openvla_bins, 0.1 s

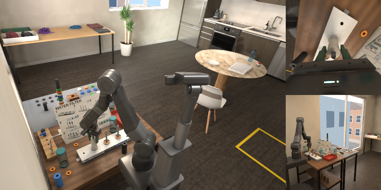R -349 320 1295, -7 82 56, -92 -27 27, 47. Base. Camera 1141, 8 -83 -56

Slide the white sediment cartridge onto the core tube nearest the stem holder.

128 128 128 128 128 128 133 128 128 128
